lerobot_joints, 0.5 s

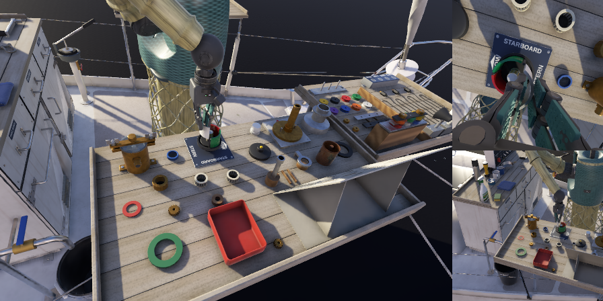R joints 145 35 30 125 -60 -53 64, 588 -193 140, -1 0 -100, -13 -99 0, 13. Torso joints 617. Base. Camera 1131 -471 629, -57 41 -71, 48 87 12
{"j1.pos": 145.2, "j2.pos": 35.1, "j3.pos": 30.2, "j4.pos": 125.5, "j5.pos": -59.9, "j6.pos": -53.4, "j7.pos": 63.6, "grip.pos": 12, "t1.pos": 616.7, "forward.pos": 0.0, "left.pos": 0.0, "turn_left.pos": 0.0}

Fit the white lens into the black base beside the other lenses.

{"j1.pos": 141.8, "j2.pos": 33.7, "j3.pos": 28.7, "j4.pos": 126.0, "j5.pos": -63.7, "j6.pos": -49.3, "j7.pos": 66.2, "grip.pos": 8, "t1.pos": 616.6, "forward.pos": 0.1, "left.pos": 0.0, "turn_left.pos": 0.0}
